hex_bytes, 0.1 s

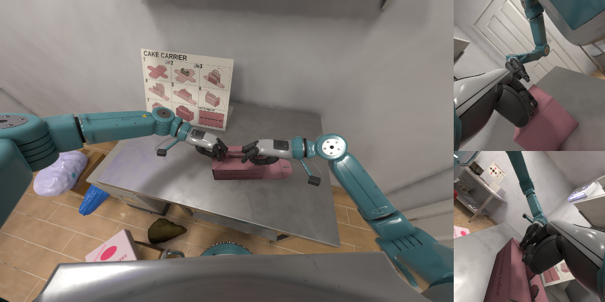R 71 419 260, -54 84 10, -82 -55 16, 0, tips 21 47 98, 20 61 127, 5 47 88. L -21 445 287, 49 86 -12, -84 50 22, 0, tips 21 -44 80, 19 -40 121, 6 -44 75. Base. Head -2 54. Camera 542, 0 81 58, 100 0 0

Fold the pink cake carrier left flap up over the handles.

800800800800800800E4D7F57C98368038218027FB81F81C800800800800800800FFF800800800800800800800800800800800800800800
